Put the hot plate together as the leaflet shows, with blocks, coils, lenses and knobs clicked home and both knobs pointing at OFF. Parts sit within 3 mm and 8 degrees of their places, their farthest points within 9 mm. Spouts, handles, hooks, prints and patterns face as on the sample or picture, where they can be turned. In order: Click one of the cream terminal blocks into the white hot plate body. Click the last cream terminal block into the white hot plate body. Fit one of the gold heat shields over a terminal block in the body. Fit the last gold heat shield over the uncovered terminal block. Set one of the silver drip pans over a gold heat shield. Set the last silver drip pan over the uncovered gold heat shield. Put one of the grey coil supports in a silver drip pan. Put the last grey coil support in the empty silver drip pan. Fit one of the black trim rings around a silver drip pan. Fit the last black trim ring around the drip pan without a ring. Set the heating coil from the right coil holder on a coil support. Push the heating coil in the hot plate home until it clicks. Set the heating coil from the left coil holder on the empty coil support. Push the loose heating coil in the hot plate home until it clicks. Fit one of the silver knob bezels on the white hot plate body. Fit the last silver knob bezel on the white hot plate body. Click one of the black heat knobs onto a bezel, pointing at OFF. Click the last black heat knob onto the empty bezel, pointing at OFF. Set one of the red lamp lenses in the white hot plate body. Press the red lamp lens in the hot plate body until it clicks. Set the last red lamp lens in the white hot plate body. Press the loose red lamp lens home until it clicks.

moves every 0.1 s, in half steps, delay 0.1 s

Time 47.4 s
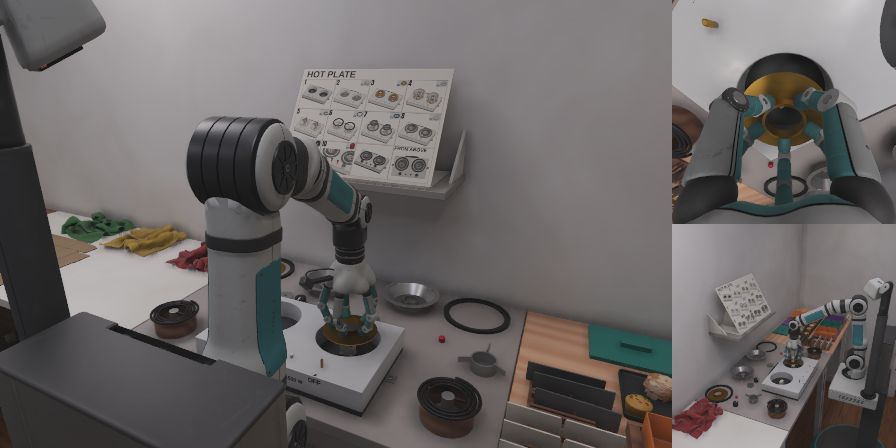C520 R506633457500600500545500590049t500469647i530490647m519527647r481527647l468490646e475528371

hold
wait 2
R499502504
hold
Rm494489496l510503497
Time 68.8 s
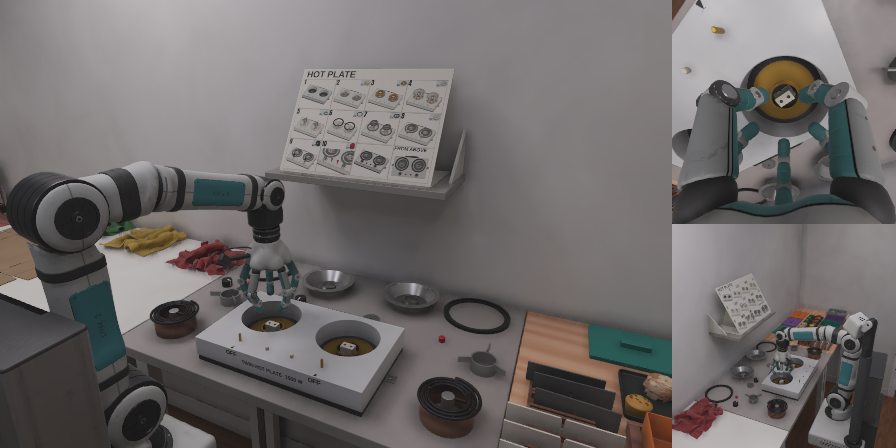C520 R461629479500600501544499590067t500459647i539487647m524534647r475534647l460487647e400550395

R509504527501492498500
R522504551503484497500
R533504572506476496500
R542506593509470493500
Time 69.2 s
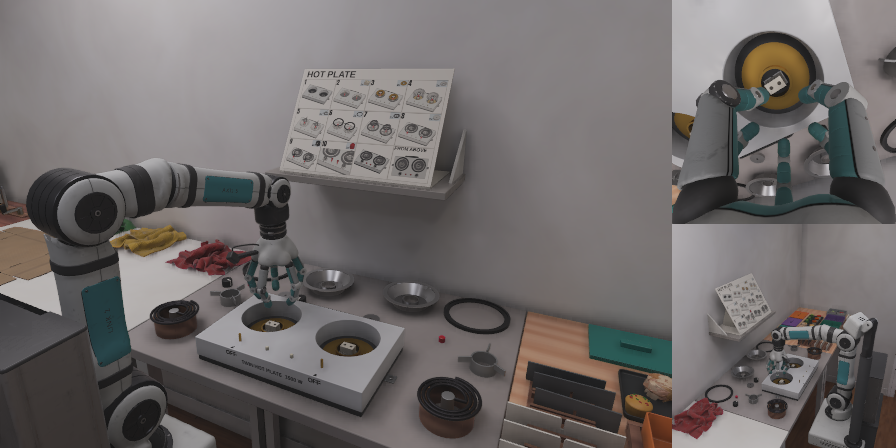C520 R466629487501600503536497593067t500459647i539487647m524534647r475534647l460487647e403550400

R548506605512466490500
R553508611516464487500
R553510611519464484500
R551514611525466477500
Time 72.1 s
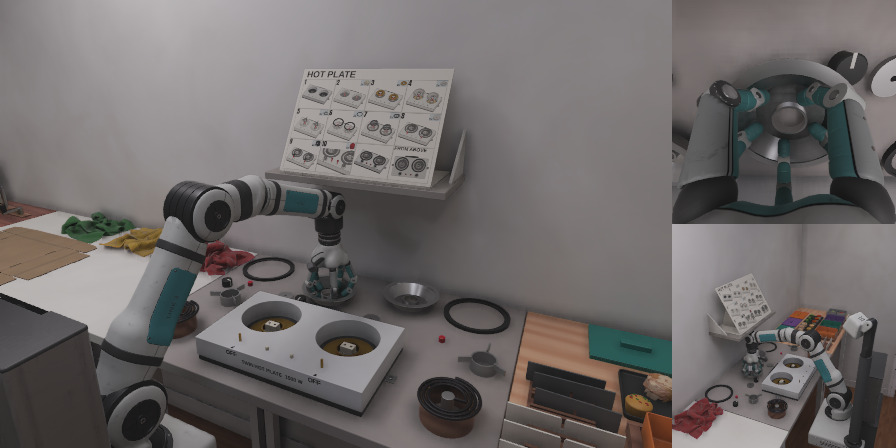C520 R495650525501600501483499598067t500460646i536488646m524534647r475533647l465488646e433565442

R496510499t500499500l494496501
Ri507498501l493497501
R495510502l492497501
Ri508498501r500502500l491498501
Rr500503500
Rt500501500i503500501m499499500r501501501l497501501
Rt500505500i498502500m497496500r503498500l502503500
Ri497502500r503497500l503503500
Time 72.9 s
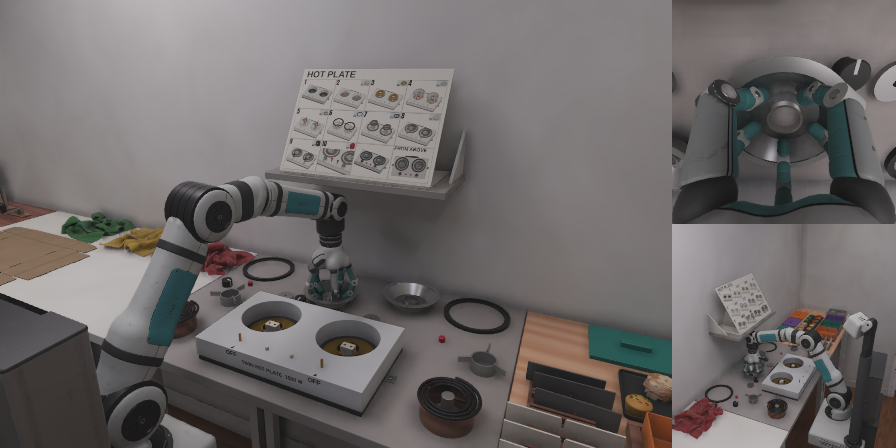C520 R495650525500600501483499599065t500458646i536487646m524532647r476531646l465486646e433565442

Rt500505500i497502500m497496500r503497500l503503500
R496504499500500500500t500505500i497501500m497496500r502497500l503502500
Ri496501500m497496500r502497500l504502500
Rt500505500m497496500r503497500l504501500
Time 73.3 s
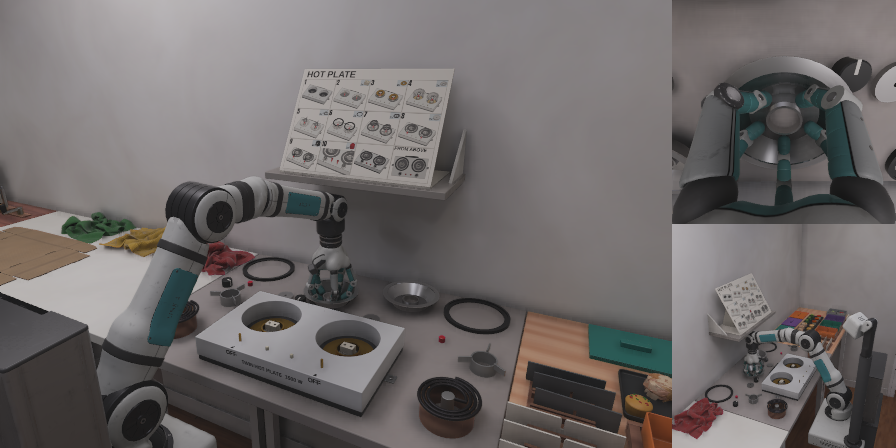C520 R495651525500600500483500599054t500464646i533489646m520528647r480528646l468490646e433565443

Rt500505500i496501500m497496500r502497500l504501500
Ri496501500m497496500r502497500l504501500
Rt500505500m499500500r502496500l504501500
Rt500504500i496501500m500501500r502497500l499500500
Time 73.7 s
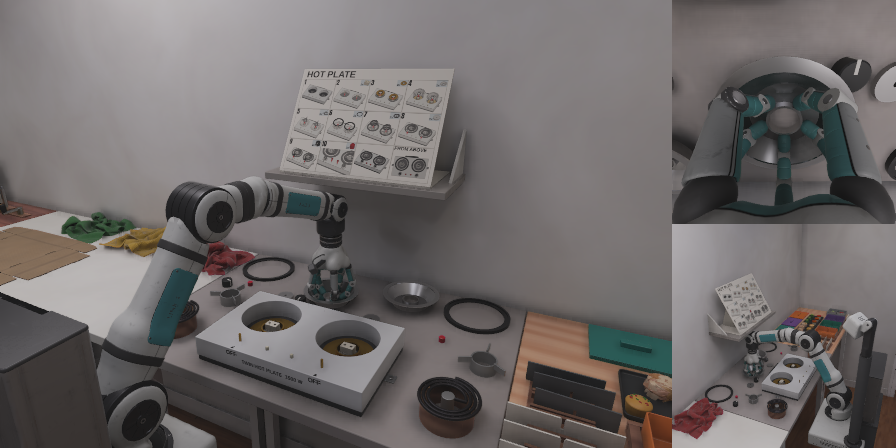C520 R495651525500600500483500599045t500469646i529490646m518524647r482525646l472491646e433565443

Rt500499500i501500500r503496500
Rt500502499i496501499m496495498r502497499l504501499
Rt500505498i493502497m494491496r505494497l509503497
R496504499i492503497m495493497
R497496497503500499500
R496488492508502496500l507502497
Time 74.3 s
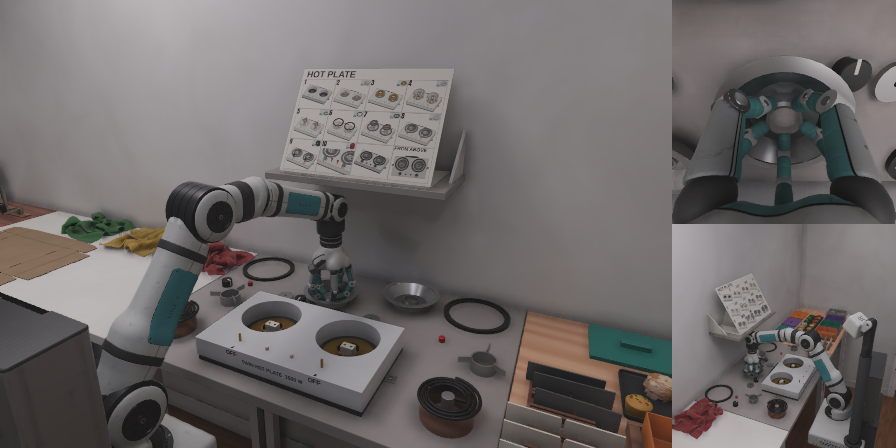C520 R495651525500600500483500599040t500472646i527491646m517523646r484522646l473492646e433565443

R495480483515506495500
R495474475519508494500
R489458466519514494500
R479444460513520499500
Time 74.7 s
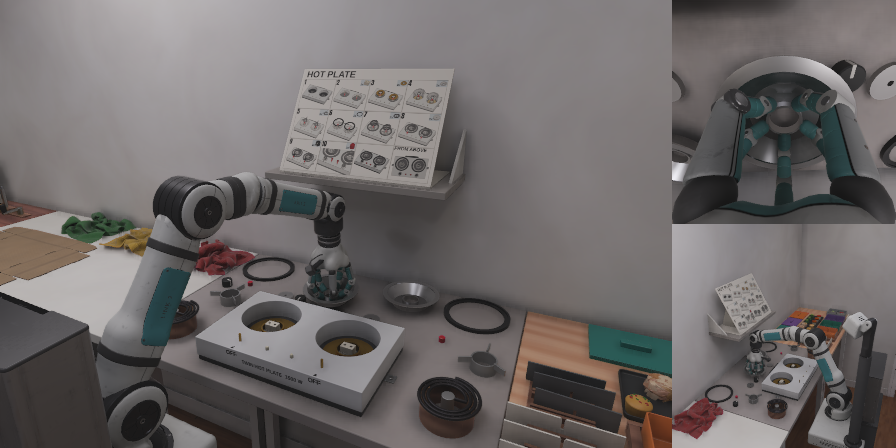C520 R495648522502600508486492599040t500472646i527491646m517523646r484523646l473492646e430560435

R462438452503524503500
R446440444493526506500
R434450435489528507500
R428460424486530508500
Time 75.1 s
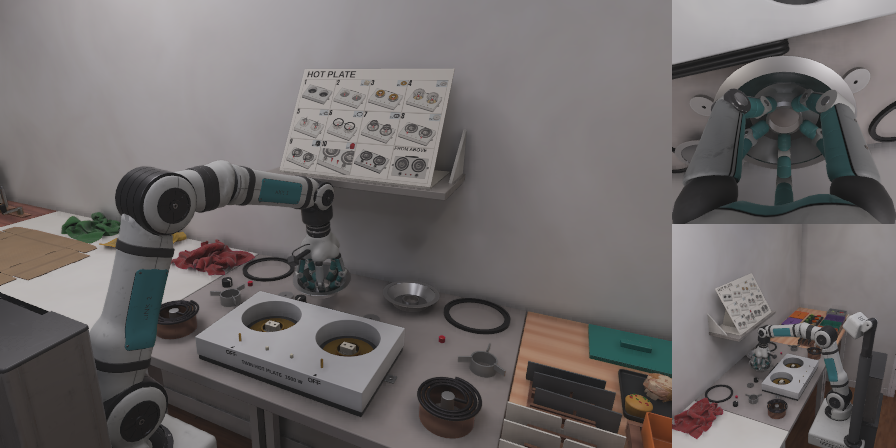C520 R490636513504599514502485599040t500472646i527491646m517523646r484522646l473492646e420554422

R424472416486532508500
R423484414487532506500
R425498419490530505500t500505498r503494497l507501497
R435510429492526504500
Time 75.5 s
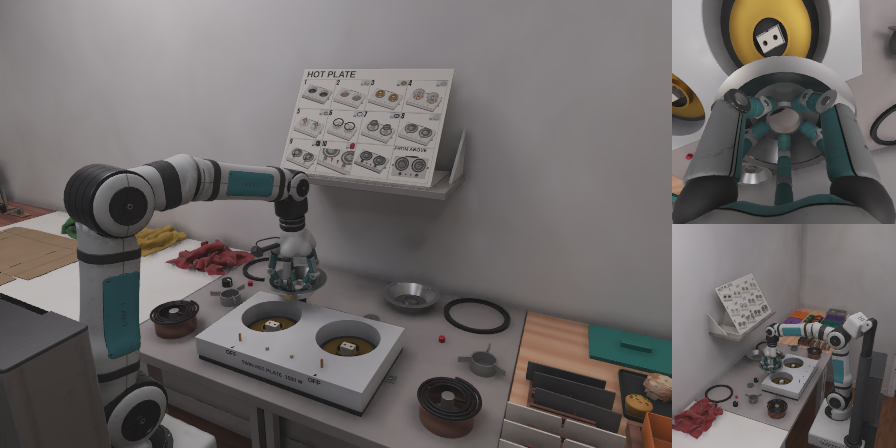C520 R473627493501600504528496596040t500472646i527491646m517523646r484522646l473492646e409550408

R450524445495520502500
R467532462497514501500
R482532480497508501500
R490526492
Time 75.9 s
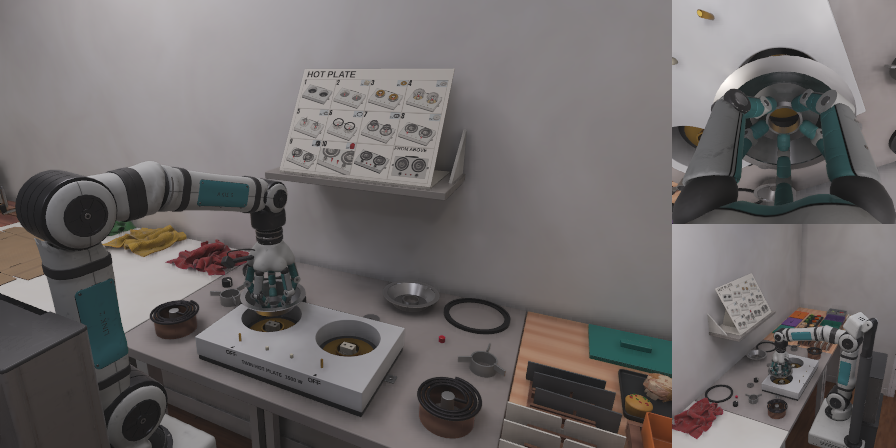C520 R462632481500600501543499590040t500472646i527491646m517523646r483522646l473491646e401550397

R494516498
hold
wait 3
Ri493502497m497493498r504495497
hold
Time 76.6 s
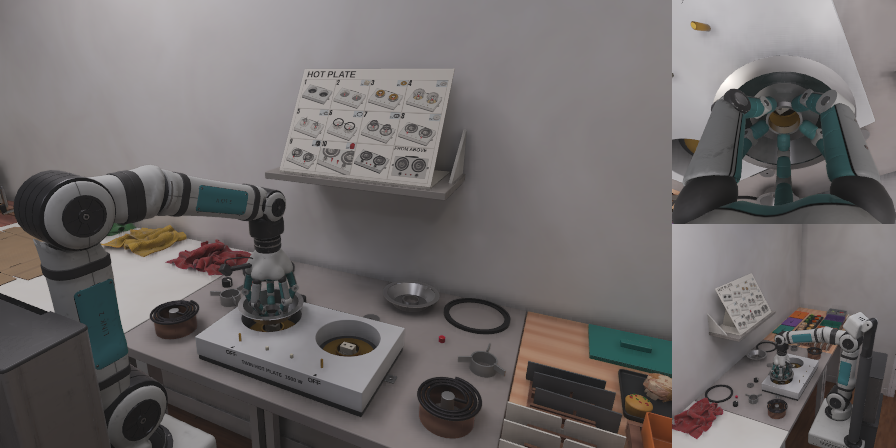C520 R461635480500600500544500590040t500472646i527491646m517523646r483522646l473491646e401550397

hold
R496514499
R496530499
R497536501499500502500
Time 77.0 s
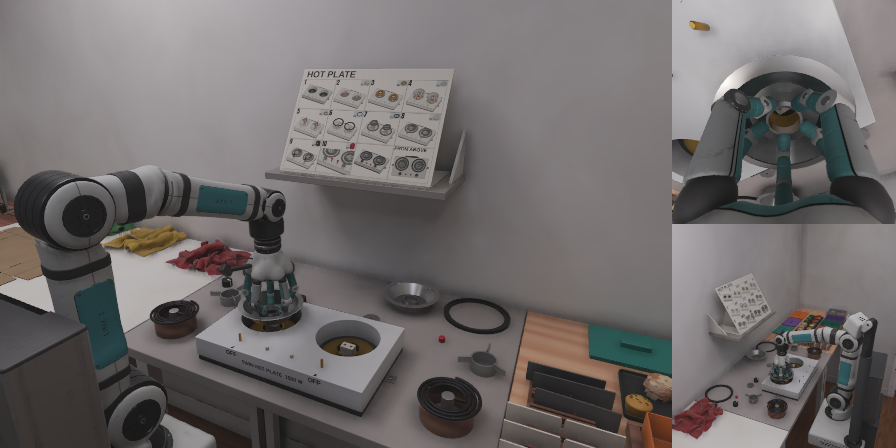C520 R461636479500600500544500590040t500472646i527491646m517523647r484522646l473491646e401550397

R497532501
R496522499
R494510498
R496504499
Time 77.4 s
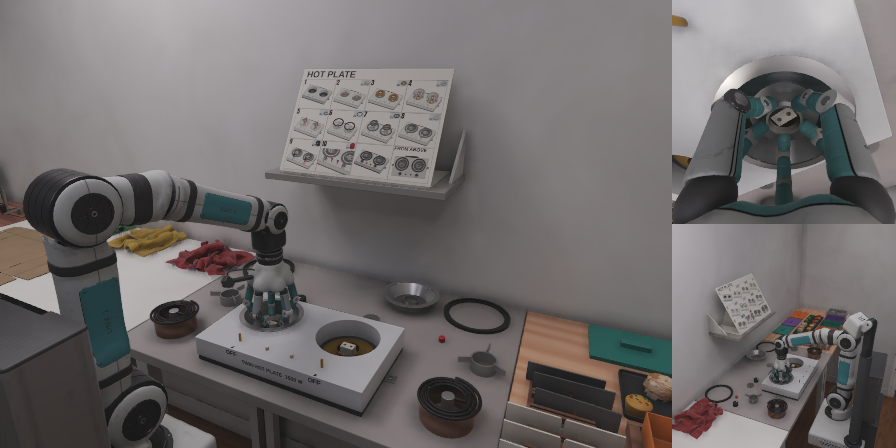C520 R462643480499600500544501590040t500472646i527491646m517523647r484522646l473491646e403550399

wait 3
R496502500t500503499i496501499m498497499r502497499l504500499
Rt500499500i499500500m500499500r500499500l501500500
Ri501500500m500501500r500501500l499500500
R496504499m501501500r500501500
Rt500499500i501500500m501501500r499501500l499500500
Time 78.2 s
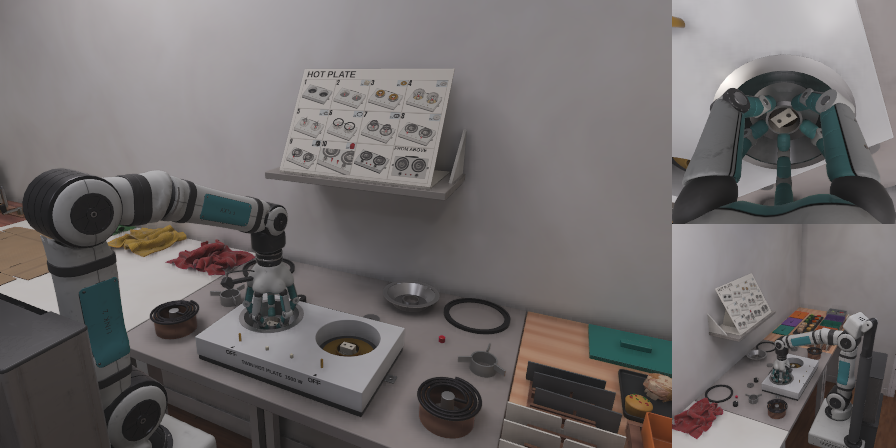C520 R462643480499600500544500590043t500470647i528490647m517524647r483523646l472491646e403550399

Ri501500500m501501500r499501500l498499500
Rt500494500i505498500m504505500r496505500l495498500
R496502500t500491500i508498500m506508500r494508500l491497500
R496490500t500490500i509498500m506509500r494509500l490497500
R498476499t500495500i505499500m505507500r495508500l491497500
R498456499t500500499i501500500m500501500r499502500l498499500
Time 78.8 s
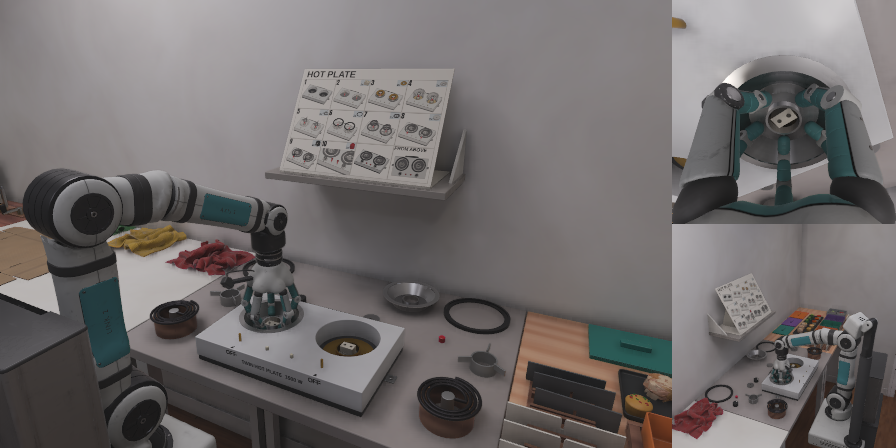C520 R461642480499600500544501590059t500462647i535488647m522530646r478530646l465489646e403550399

R502442501t500502500m499498500r501498500l502501500
R516444508501500498500
R535456515503500499500m499498500
R559470526503500497500
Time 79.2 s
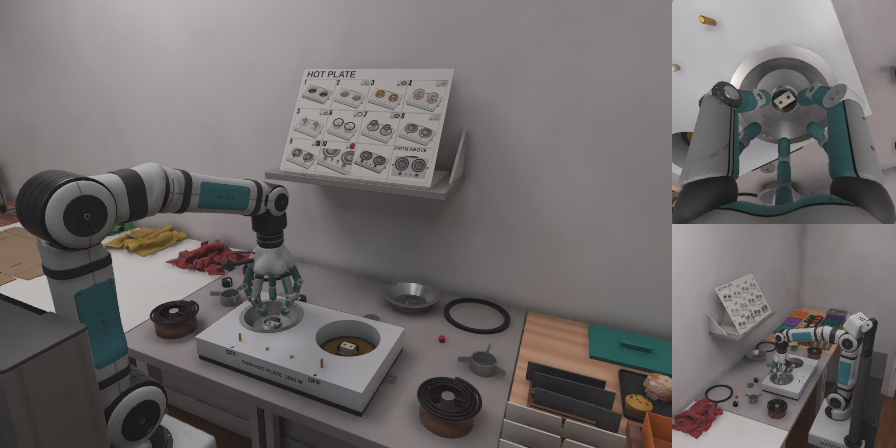C520 R464631480499600501544500590061t500462646i536488647m523531646r478531646l463488646e402550398

R583480535506500496500
R598492541506500496500
R606500542508500495500
R608504542512500492500
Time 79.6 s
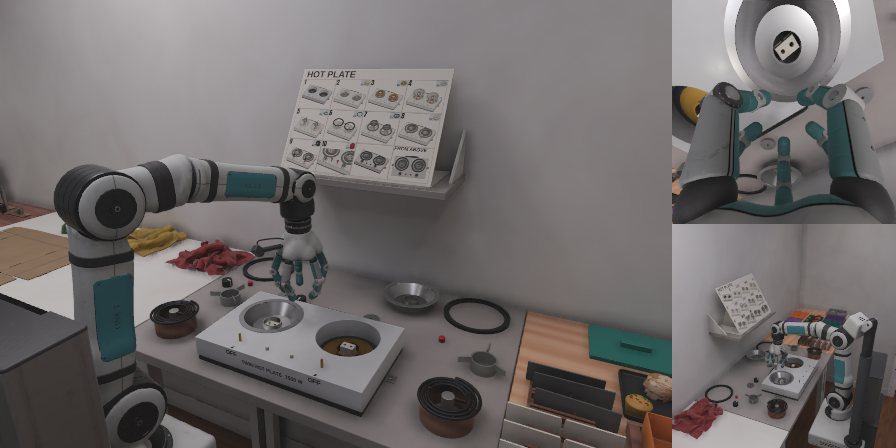C520 R481626488501600504544496590059t500462647i536488647m522530646r478530646l464489646e410550408

R608506542514500490500
R607508544519500490500
R607508544521500489500
R607510544525500486500
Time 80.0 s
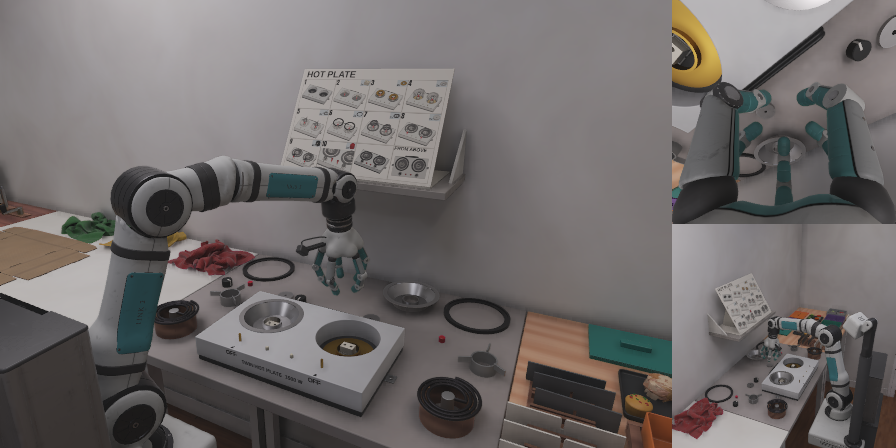C520 R507627498506599514544484589059t500462647i536488647m522530646r478530646l464489646e424554419

R606516543528500483500
R603522545530500483500
R597528544529500485500
R581532541522502487500
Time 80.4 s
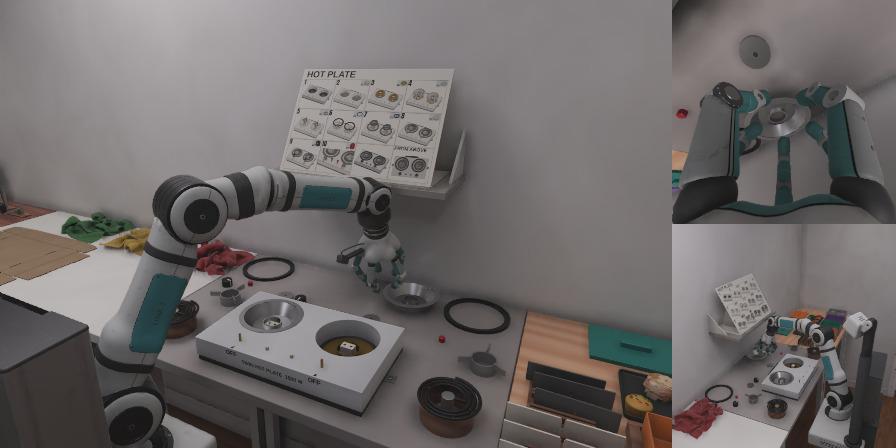C520 R531630509515593533541464584059t500462647i536488647m522530646r478530646l464489646e436559426

R562532534517502489500
R538526525
R520518514505500498500
R506508507
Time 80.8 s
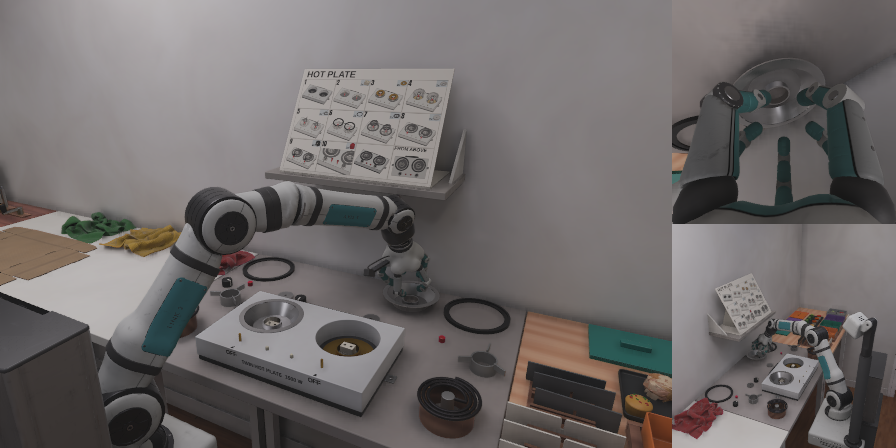C520 R547637517521587544539451578059t500462647i536488647m522530646r478530646l464489646e446565431

R497502501
hold
R494500500501500498500
hold
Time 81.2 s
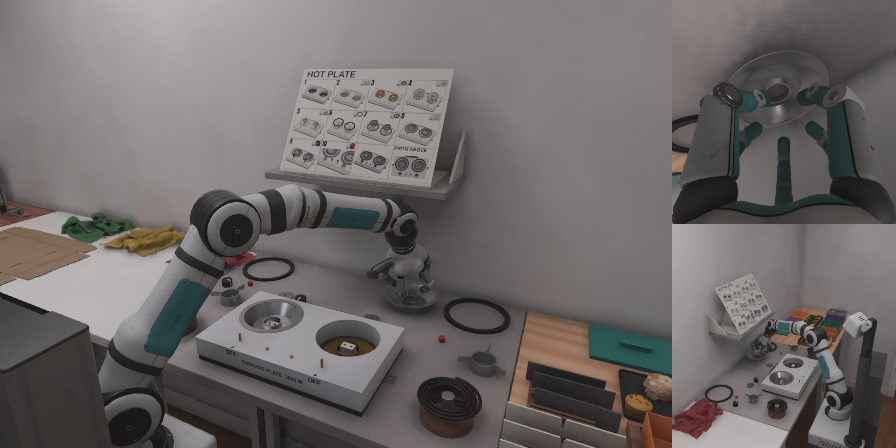C520 R548638518522587545539450578059t500462647i536488647m522530646r478530646l464489646e447566431

hold
hold
R500506506497500503500
R504514512489500507500
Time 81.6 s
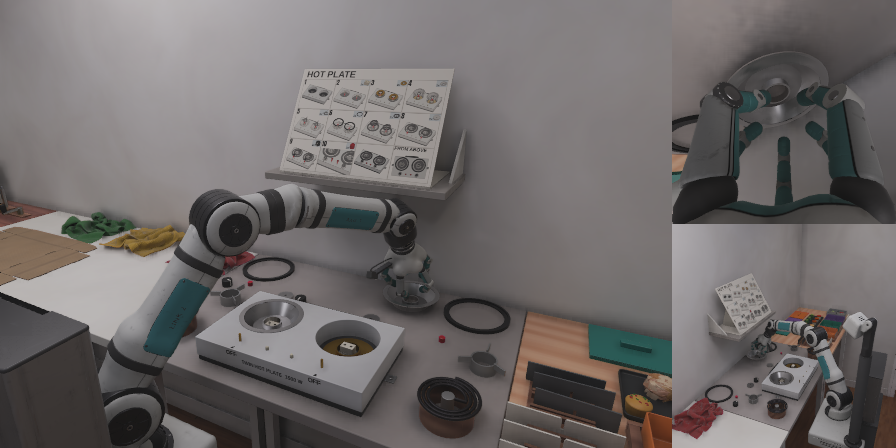C520 R548638518522587545538450578059t500462647i536488647m522530646r478530646l464489646e446566431

R507528515481500510500
R506536513474500514500
R500540506469500514500
R491536497470502512500
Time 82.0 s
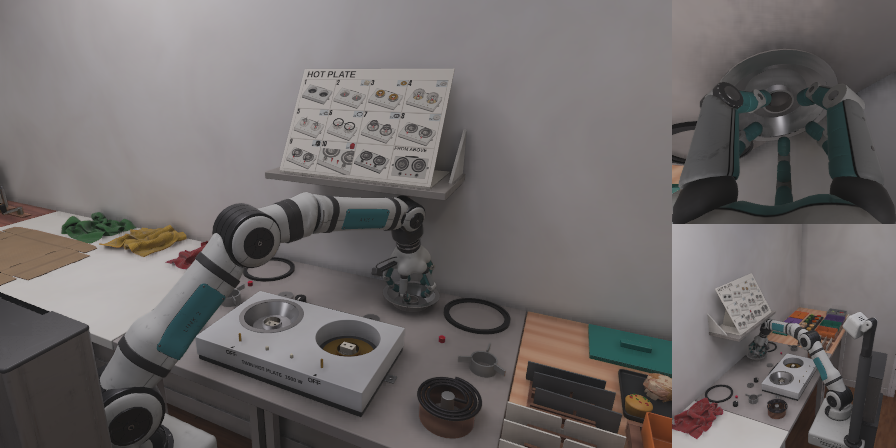C520 R550644521513595530542467585059t500462647i536488647m522530646r478530646l464489646e454574439

R484524481474502512500
R479514471479500509500
R478510462482500508500
R475510457485500507500r500500501l500499501
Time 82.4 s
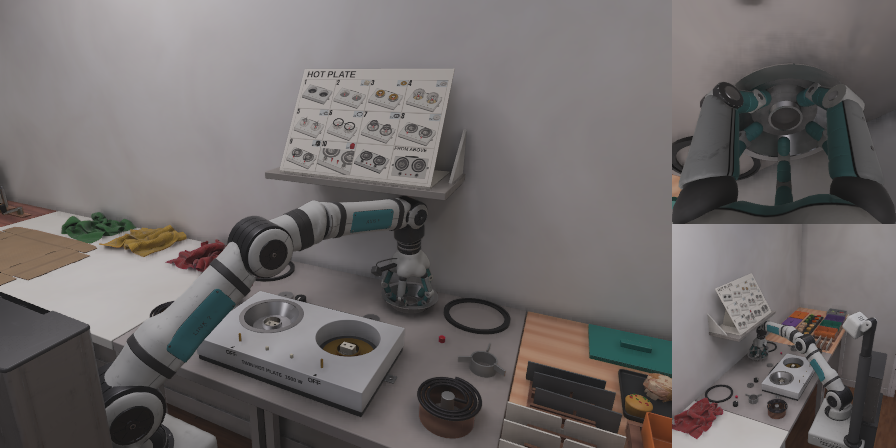C520 R547649516506599512544487589059t500462647i535489646m522530646r478530646l465489646e459582445

R474508454487500506500l499499501
R472508454490500505500
R476508461492500504500l498499501
R483506472494500504500l497499501
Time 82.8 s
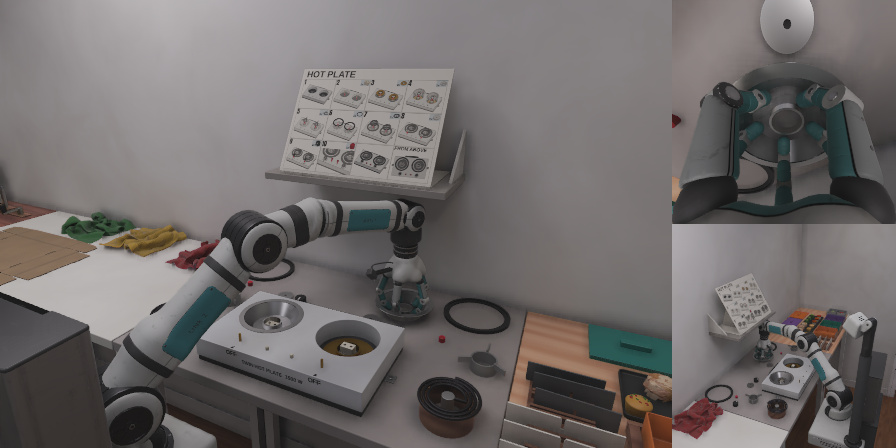C520 R542650506501600502545497589059t500462647i534489646m522530646r478530647l466489646e457579442

R492506488i502499501
R496508499
R497508501i503499501l496499501
R497506501501500498500
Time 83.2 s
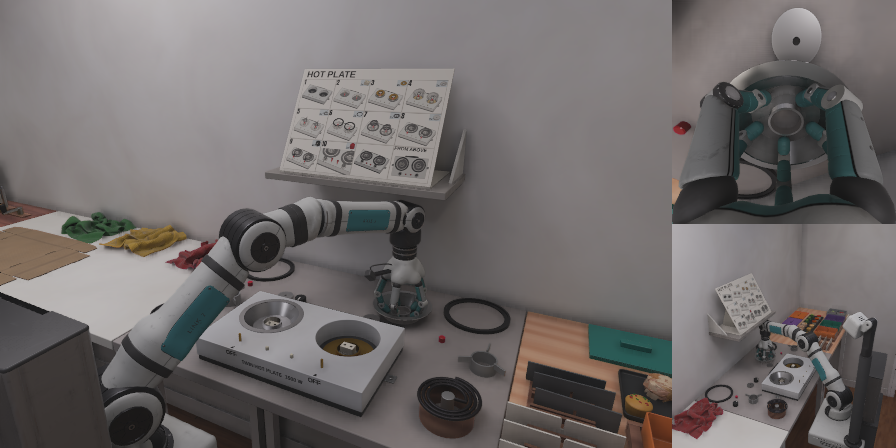C520 R541650504500600500545500589059t500462647i534488647m522530646r478530647l466489647e456578442

hold
Ri504499500
Rt500502500i500501500m499499500r502498499l501500500
Rt500505500i496502500m497497500r503495500l505502500
hold
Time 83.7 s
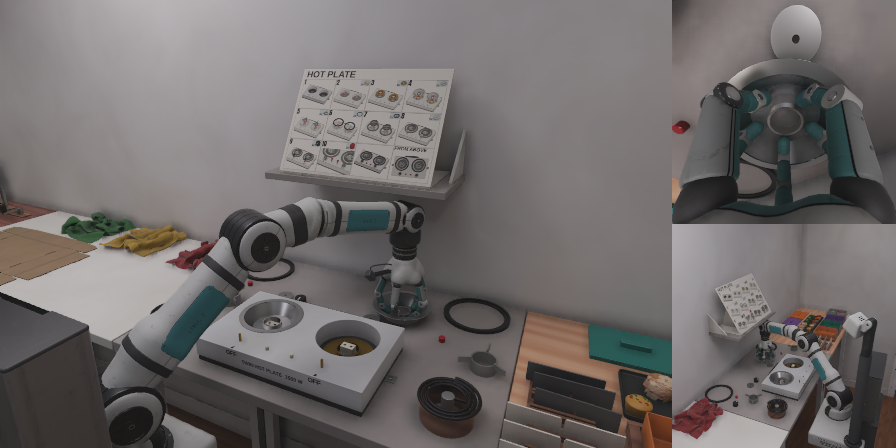C520 R541651505500600500545500589057t500463647i534489646m522529646r479529647l466489647e456578442

Rt500505500i496502500m497497500r503496500l505502500
Rt500505500i496502500m497496500r503496500l505502500
Rt500505500i496501500r503496500l505502500
Rt500505500i496501500m498496500r503496500l505502500
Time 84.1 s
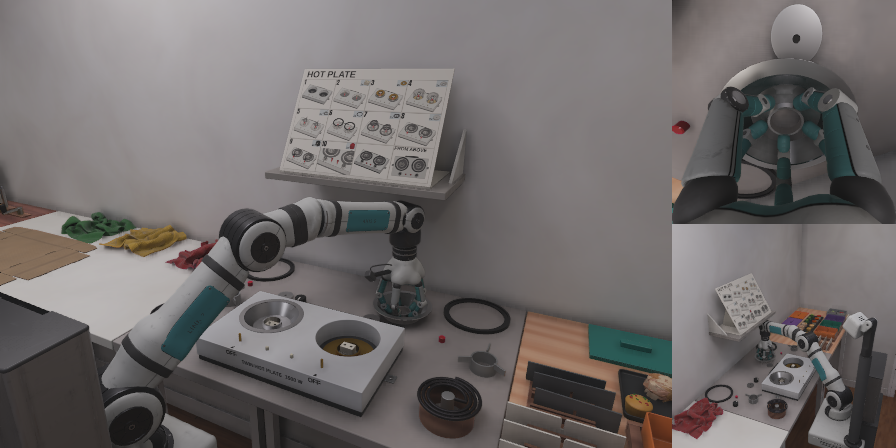C520 R541651505501600500545500589047t500469647i530491646m519526646r481525647l471491647e456578442

R494504498t500505500i495501500m501500500r500500499l505502500
Rt500505500i501500500m500501500l501500500
Rt500502499i496501498m497496498r504495498l505501498
Rt500504497i492502496m493491496r507490496l509502496
Rr507490496
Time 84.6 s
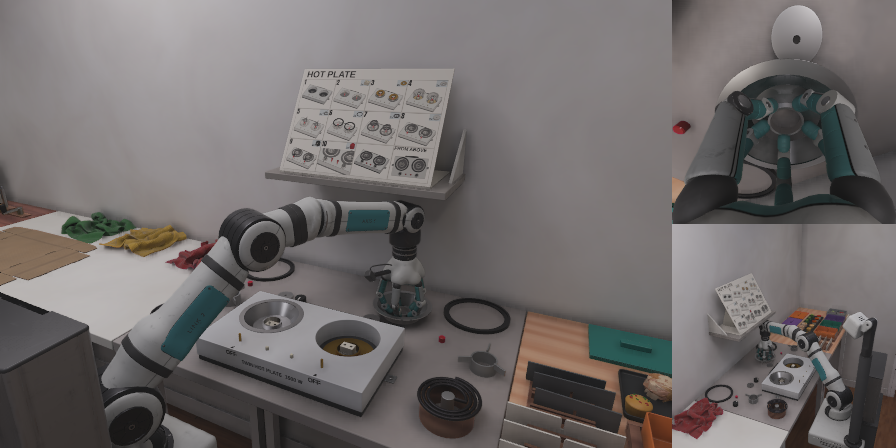C520 R541651504501600500545500589042t500474647i527491647m518525647r482524647l474492647e456578442

R494502498i492503497m494492497r506492497
R496496494504500500500m495493497l508503497
R497486490509500499500
R498476478517502495500
R495472466524502492500
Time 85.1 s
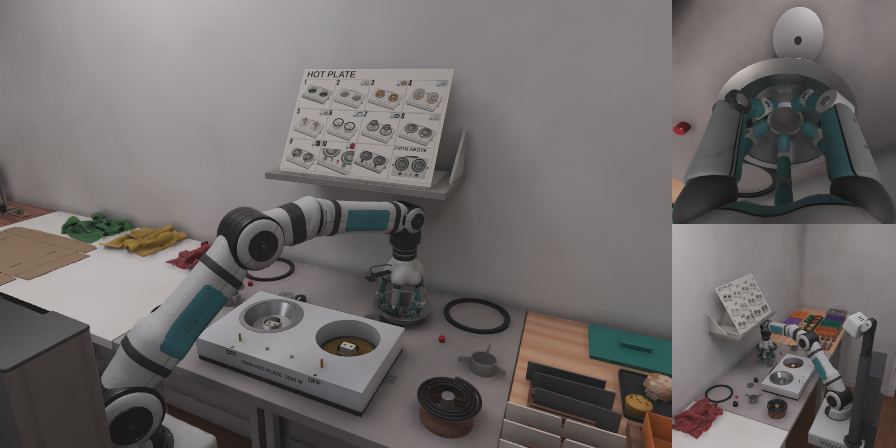C520 R541650504501600503545497589041t500474646i527491646m518524646r483523647l475491647e455576440

R489462460524502494500
R483454455516504497500
R465444451501502503500
R445436446488500508500
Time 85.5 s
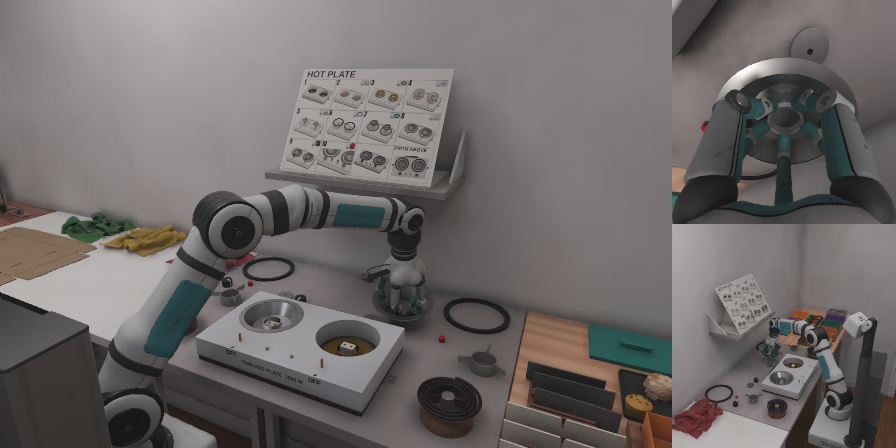C520 R540642496505598518546481587041t500474646i527491646m518524646r483523647l475491647e447565429

R431444438483498506500
R424460429480498503500
R418472421482498502500
R416482416487498501500
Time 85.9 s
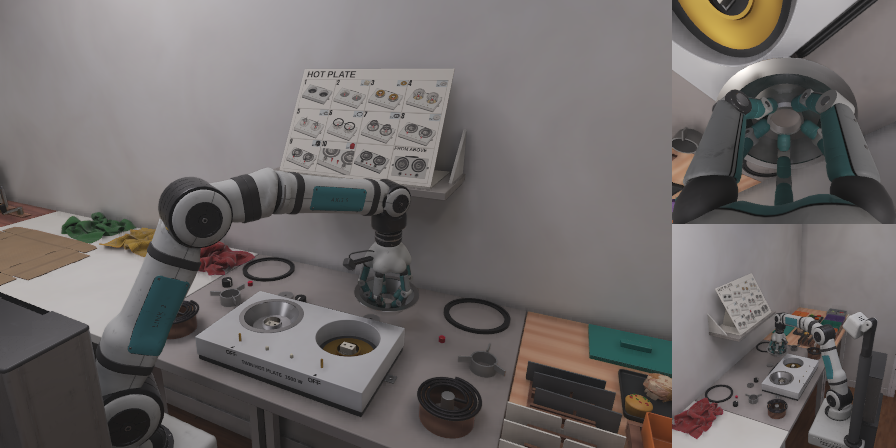C520 R527630482501600508546492588041t500474646i527491646m518524646r483523647l475491647e435557421

R421492415491498501500
R429504420493498502500i493505497l508504496
R448518440
R464530459
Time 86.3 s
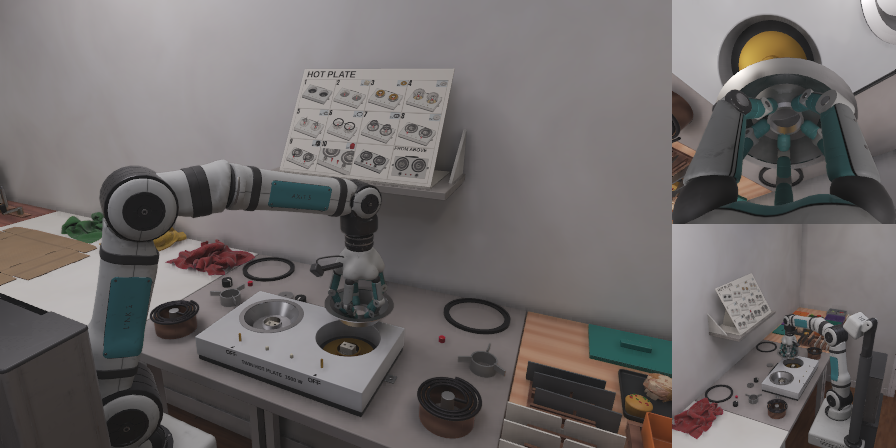C520 R510628463501600501545498589041t500474646i527491646m518524646r483523647l475491647e418551410

R480532478
R489526490
R494514498
hold
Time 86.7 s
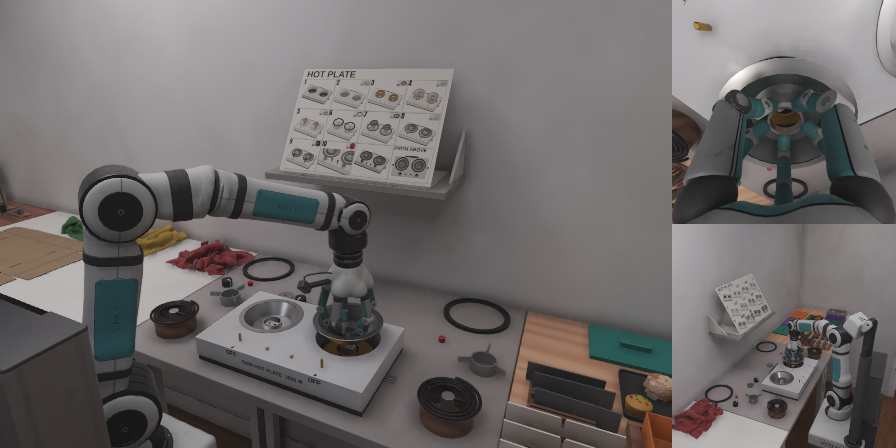C520 R506634458500600501544499590041t500474646i527491646m518524646r483523647l475492647e414550407

R496500499
hold
hold
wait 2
R496514499
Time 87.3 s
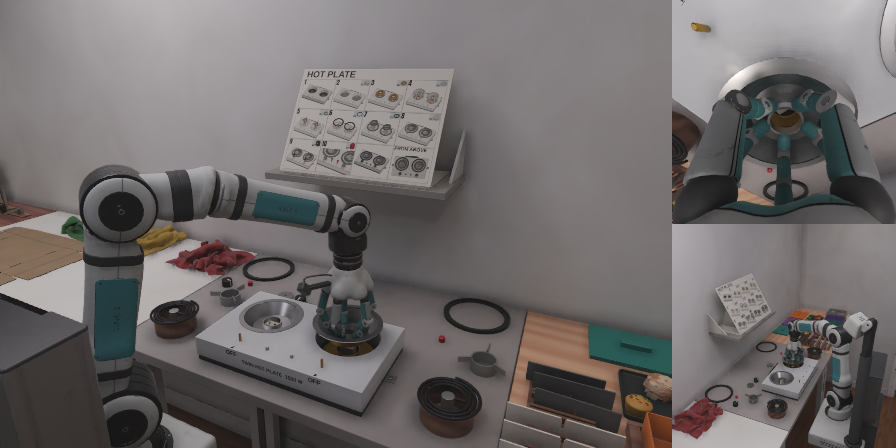C520 R506635458500600500544500590041t500474646i527491646m518524646r483523647l475492647e414550407

R497530497
R497534497
R497532497
R496522499
